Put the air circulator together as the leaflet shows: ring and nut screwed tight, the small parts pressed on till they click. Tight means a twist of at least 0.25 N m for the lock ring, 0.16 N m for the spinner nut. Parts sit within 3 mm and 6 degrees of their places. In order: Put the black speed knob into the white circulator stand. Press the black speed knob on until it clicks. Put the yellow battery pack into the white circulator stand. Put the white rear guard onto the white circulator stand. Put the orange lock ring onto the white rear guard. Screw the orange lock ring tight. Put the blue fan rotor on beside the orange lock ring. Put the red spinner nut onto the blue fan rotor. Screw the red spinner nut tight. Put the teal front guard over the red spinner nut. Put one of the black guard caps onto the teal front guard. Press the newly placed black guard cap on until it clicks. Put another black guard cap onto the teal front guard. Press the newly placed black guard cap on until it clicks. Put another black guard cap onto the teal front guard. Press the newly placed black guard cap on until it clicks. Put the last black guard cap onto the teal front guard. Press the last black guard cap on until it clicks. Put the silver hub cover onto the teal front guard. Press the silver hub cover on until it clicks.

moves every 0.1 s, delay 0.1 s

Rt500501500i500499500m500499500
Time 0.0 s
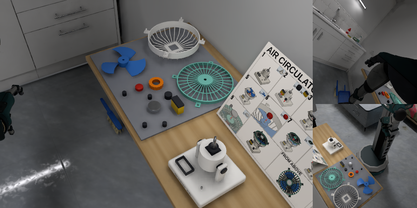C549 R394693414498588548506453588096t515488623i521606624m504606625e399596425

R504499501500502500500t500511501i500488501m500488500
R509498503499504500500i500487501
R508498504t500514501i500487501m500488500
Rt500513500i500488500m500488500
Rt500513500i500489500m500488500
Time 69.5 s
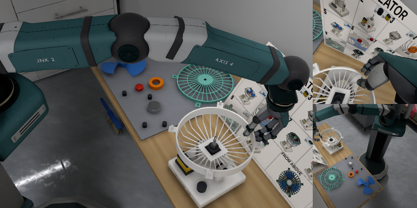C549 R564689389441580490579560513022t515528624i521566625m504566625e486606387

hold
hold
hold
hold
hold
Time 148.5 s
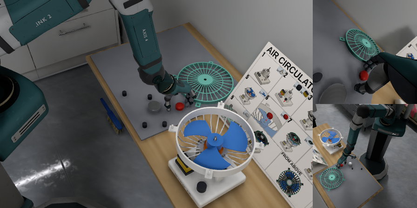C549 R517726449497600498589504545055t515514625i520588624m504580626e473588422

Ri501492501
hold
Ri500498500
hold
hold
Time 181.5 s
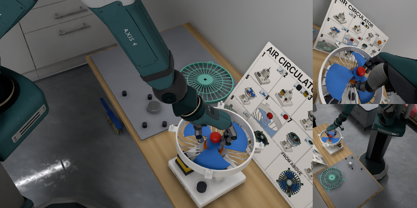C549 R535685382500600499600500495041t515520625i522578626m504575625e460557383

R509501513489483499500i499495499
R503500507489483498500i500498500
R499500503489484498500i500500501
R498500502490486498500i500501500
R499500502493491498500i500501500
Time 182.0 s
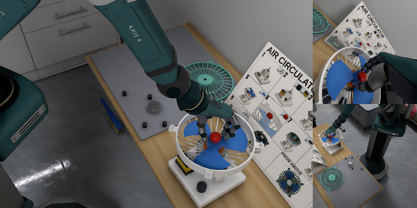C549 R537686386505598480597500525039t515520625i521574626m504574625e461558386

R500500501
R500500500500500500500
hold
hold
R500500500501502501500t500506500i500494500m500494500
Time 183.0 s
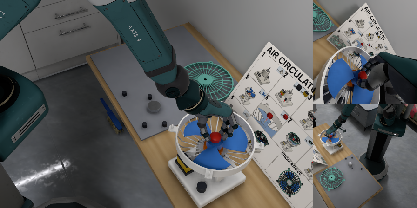C549 R537686386506598479596500527025t515527624i521567625m504568625e461558386

Rt500501500i500499500
Rt501517495i500488496m500495498
Rt503531489i499479493m500491496
hold
Rt503527490i499482494
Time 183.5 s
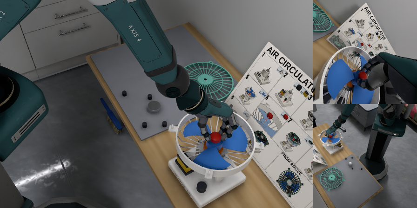C549 R537686386506598479596500527021t515529624i521565625m504565624e462559386

Rt503526491m501492497
R501500499502503501500t503525491i499483494
R501500499504506501500t503524492i499484495m501493498
R501500498506508501500t503522493i499486496
R501499498507509501500
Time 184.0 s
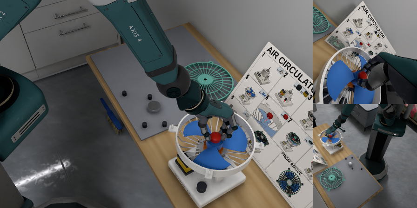C549 R537686386504598482597500523021t514529624i521565625m504565624e462559386

R501500498507510501500t504524491i499484494
R501500498507510501500t505526490i499483494m500492497
R500500498507510501500
R500500497507510501500t506525491i498485495
R500499497507510500500
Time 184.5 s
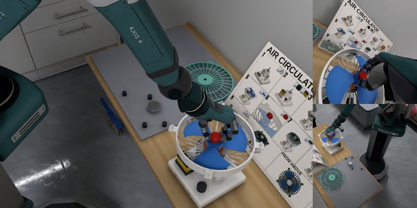C549 R537686386500600495600500504021t513529624i523564625m504565624e462559385

R500499498507510500500
R500500497507510500500t507524492m501493498
R500500497507510499500
R500499497506509499500
R500499497505508499500t508523492i498485495
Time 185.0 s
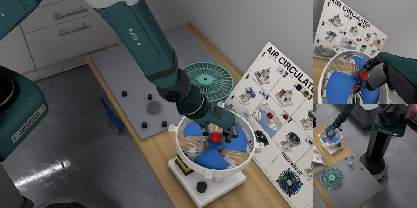C549 R538686386501600507599500486021t512529624i522565625m504566625e462559384

hold
R500500498501502500500
hold
hold
Rt505512497i499492498m500496499
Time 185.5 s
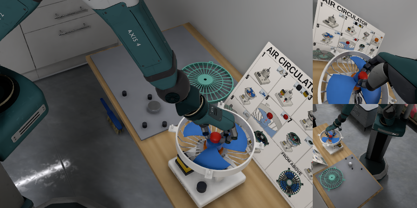C549 R538686386502599511598500481021t512529624i521565625m504566625e462559384

Rt499500500i500499500m500499500
Rt500498500i500502500m500502500
Rt500496500i500504500m500504500
Rt502493500i500507500m500508500
R500500500500500500500t503493500i499507499m500506500
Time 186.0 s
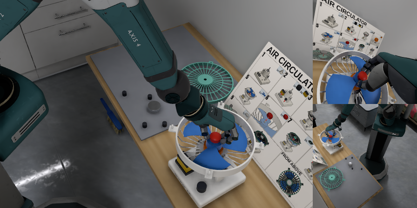C549 R538686385502599511598500480028t512525624i522568626m504569625e462559384

R500500500498497500500t502496500i499504499m500503500
R500500501495493500500t502499500i500501500
R500499502492489500500t501501500
R500499502490486499500
R500500502489484499500
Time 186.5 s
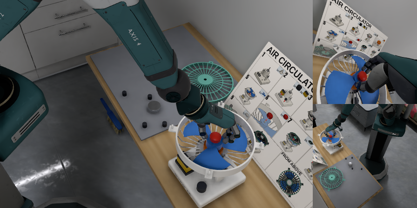C549 R538686385501600503600499493038t515520624i521573625m504573625e462559384

R499501503488484500500
R499500503488484500500
R499500502489485499500
R499500502491488499500
R499500501494492500500
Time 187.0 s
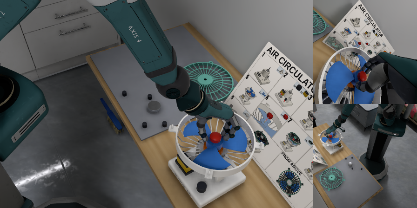C549 R537686386504599484598499519037t515521624i522573625m504573625e461558386

R500500501497496500500
hold
hold
R500500500
Rt500505500i500495500m500495500
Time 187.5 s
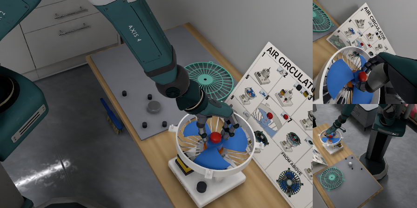C549 R537686386506598479596500527037t515521624i522573625m504573625e461558386

Rt500510500m500489500
Ri500494500
Rt500503500i500494500m500496500
Rt500498500i500494500m500501500
Rt501514496i499491497m500495498
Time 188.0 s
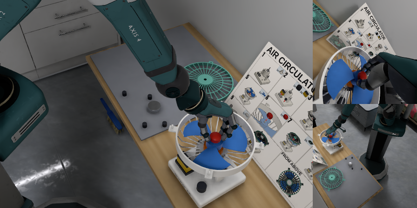C549 R537686386506598479596500527025t515527625i522567626m504566626e461558386

Rt503529490i499484494m500490496
Rt503533487i499482492m500488495
Rt502524492i499486495m501491497
Rt502524492i499485495
Rt502527490i499483494m501490496
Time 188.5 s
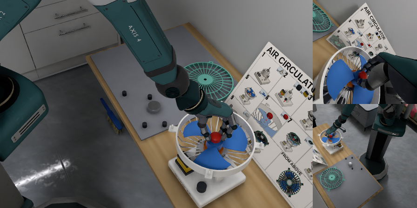C549 R537686386506598479596500527022t516529624i522565625m504565625e462559386

Rt501521493i499487496m500491497
hold
R500500500502503501500t501523492i498486496
R501500499504506501500t501522493i499487496
R501499499506508501500t501518494i499489497m501493497
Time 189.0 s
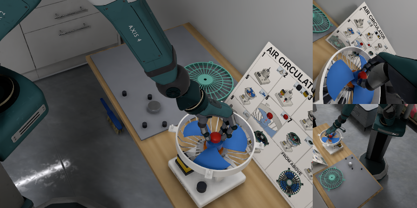C549 R537686386505598480597500525022t515529624i521565625m504565625e462559386

R501499498506509501500t501519494m501492497
R501500498507509501500
R501499498507510501500t503522493i499487496m500491497
R500499498507510501500t504525491i499486495m500490496
R500499498507510501500t505525491
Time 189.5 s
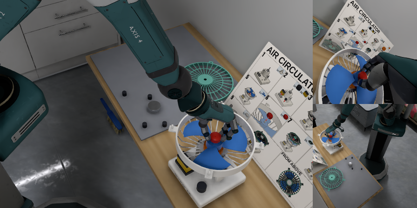C549 R537686386501600493600500507021t513529624i521565625m504566625e462559385

R500499497507510500500
R500499497507510500500t507524492
R500499497507510499500
R500499497507510499500
R500499497506509499500t509524492
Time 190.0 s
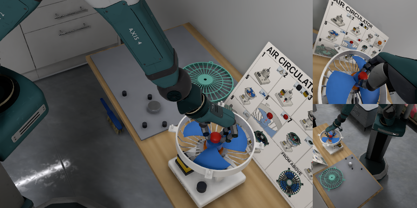C549 R538686386500600504600500491021t511529624i522564625m504565625e462559384

R500499497505508499500
R500499497503505500500
Rt511524492
hold
hold
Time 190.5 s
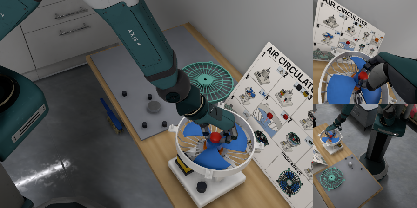C549 R538686386502599511598500481021t510529624i522564625m504566625e462559384

Rt506513497i499494498m500495499
Rt499500500i500499500m500499500
Rt499498500i500502500m500502500
Rt499496500i500504500m500504500
R499500498t501492500i500509500m500509500
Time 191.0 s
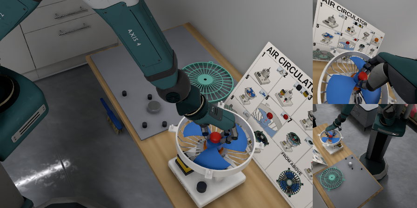C549 R538685386502599511598500481025t510526624i522566625m504567625e462559384

Rt504492500i499510500m500507500
Rt504495500i499507500
Ri499502500
Rt502500500
hold
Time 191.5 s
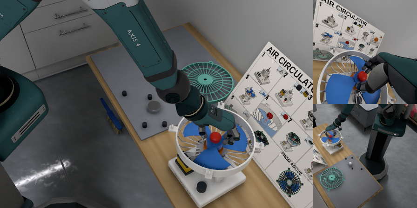C549 R538685385502599511598500480041t514519624i521575625m504575625e461559384

hold
R500492500t501512500i500489500m500488500
R500483502
R502477511499497499500t500511500i500489500m500488500
R504476524498492499500t500503499i500498499m501499499
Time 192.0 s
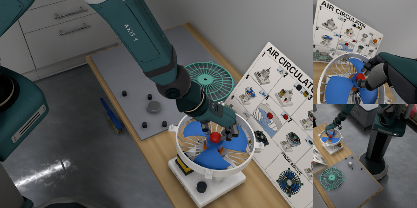C549 R538681386502599511598500481021t515529624i521565625m504565625e459556384

R507483539497488498500t501515495i500490497m501495498
R509492549496485497500t500502500i500497500m500498500
R510496554496484497500i500499501
R510499556496484497500t500495502i500503501m500501501
R509506555497485497500t501514496i499491497m500495498
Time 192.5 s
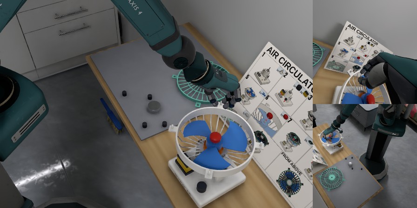C549 R542675405504600506600496503010t515535623i521560625m504560625e457554392

R509514554497485497500t500499500i500501500m501500500
R509521552497486496500t500507498i500496499m500497499
R508525550497487496500t499492502i501505502m500502501
R507526550497487496500
R507525550497487496500m500502501
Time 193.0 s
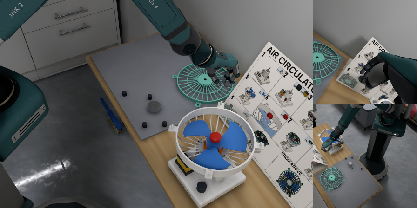C549 R548684434509600500594491532006t515538623i521558624m504559624e464563404

R508525550498488496500t500497501
R508526549498489496500t500499501
R508526549498489496500
R507525549498489495500
R507525549498489495500
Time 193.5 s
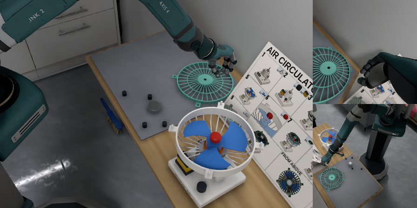C549 R553697460516599498584487553012t515533624i521560625m504560625e470579418

R508526548498489495500
R508526548498489495500
R508526548498490495500
R507525547498490495500
R507525545498491495500
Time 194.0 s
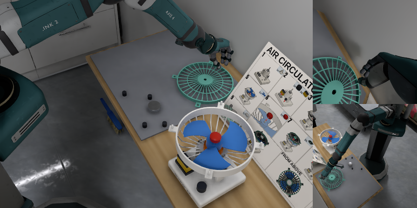C549 R557709483524597497572484567012t515533625i521560625m504560625e473600430

R505521535499493496500
R503516523500496497500
R502508512500498498500
hold
hold
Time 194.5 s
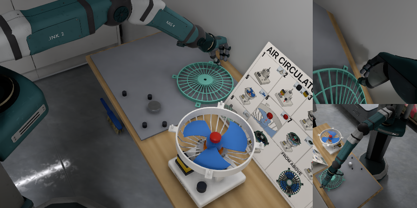C549 R560719499530595497563483576012t515533625i521560625m504560625e472619436

R499500500
hold
hold
hold
R501500500
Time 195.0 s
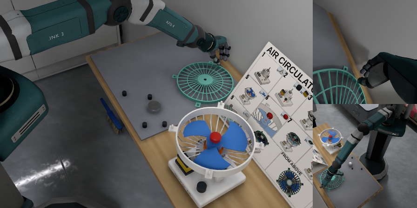C549 R560719499530595498563482575012t515533625i521560625m504560625e472619436

hold
R500500500
hold
hold
hold
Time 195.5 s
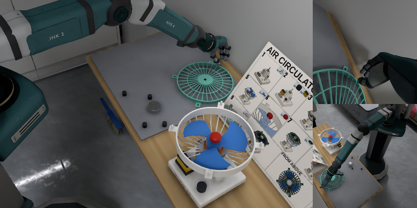C549 R560719499530595498563482575012t515533625i521560625m504560625e472619436

R500506500
R500512500
R500515499
R500514500500500500500
R499513500
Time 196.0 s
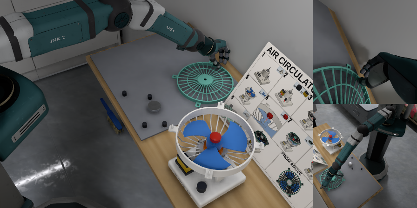C549 R560724499530595497563482575011t515534624i521560625m504560625e472623436

R499513499
R500507500
hold
Rt501497500
Rt502497501
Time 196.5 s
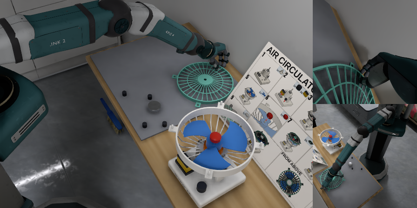C549 R560727499530595498563482575010t514535624i521560625m504560625e472627436

Rt502503501i500496500m500495500
Rt501502501
Rt501504500i500495500m500495500
Rt501505500i500495500m500495500
Rt501506500i500495500m500499500
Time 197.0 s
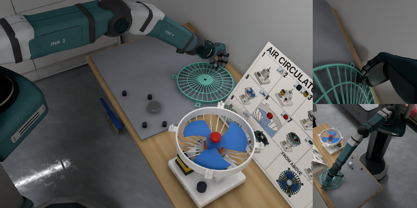C549 R560726499530595497563482575004t514537625i521556625m504556626e472627436

Ri500495500
Rt502506498i499497499m500497499
Rt503512496i499494497m500495498
Rt503517493i499490495m500493497
R500501500t503517493i499490495
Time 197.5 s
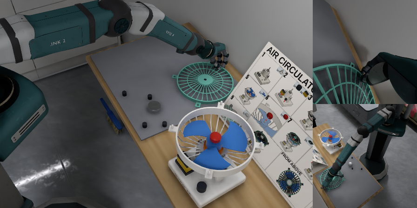C549 R560727499530595497563482575000t514540625i521554625m504555626e472627436

R500495500499500501500t503517494i499489496m501492497
R500488500
R499480501496499504500t502511496i499492497m500494497
R497477502493498507500i499493497
R497475503492497508500t502513495m500495498
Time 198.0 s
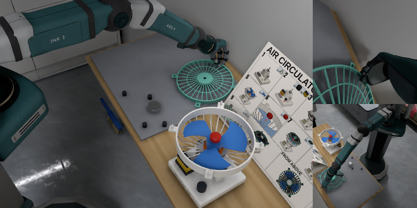C549 R560721499526596494563488577000t514539625i521552625m504553625e472623436

R497475502492497508500t502516494i500492497
R497475502492497509500t502518493i500491496
R496476502492497509500m500495498
R497481501493497507500
R498486501495498505500t501519493
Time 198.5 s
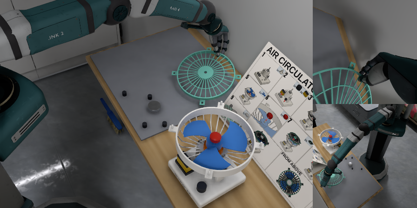C549 R557708499512597480559509580000t515539625i522552625m504553625e471619437

R499493500
hold
hold
hold
hold
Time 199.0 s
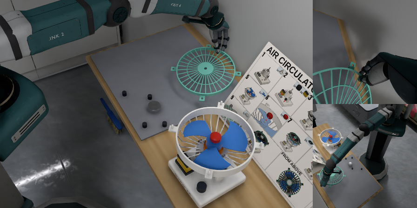C549 R557706499509597478558513581000t515539625i522552625m504552625e471620437

hold
R496493494499500500500
R491484486498499500500
R484473477498498500500
R479468471497498500500t500519492i498492497m501495497
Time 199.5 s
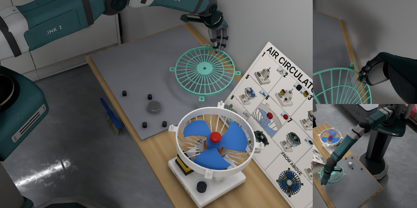C549 R554702495510597477557514581000t515539625i522552625m504552625e471611436

R478465467497498501500
R479465464496499501500
R482465462496499501500
R485466461496499501500
R487466460496499501500
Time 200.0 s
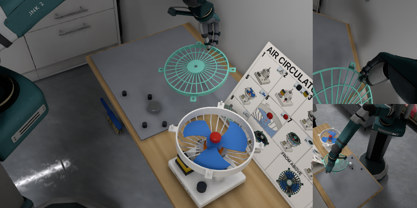C549 R543684477511595472555518582000t514539624i521553625m504553625e465579428

R488468458496500501500
R491476454496501501500
R496486449495501502500
R502494447495502502500
R507498446495503501500
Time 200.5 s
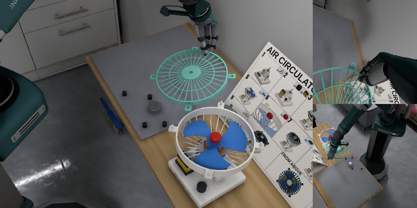C549 R538671454510593466555524580000t514539624i521553625m504553625e457562416

R509500445495503501500t499519493
R511501445495503502500
R517503447496504502500
R523505449496504501500
R525506450496504501500
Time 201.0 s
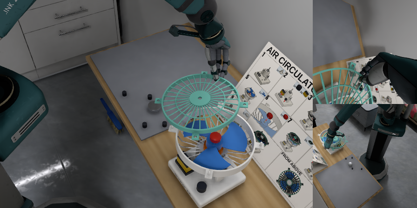C549 R544672426505591459559530575000t514539625i521552625m504553625e460559405

R524505453497504502500
R519505463497503501500
R513505475
R507503487
R503500494
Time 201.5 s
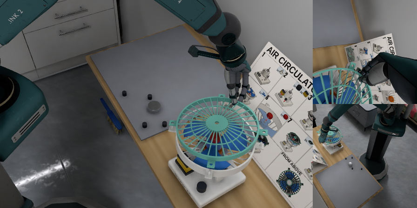C549 R553675408502589455562534571000t513539625i521552625m504553625e466565398

hold
hold
hold
hold
hold
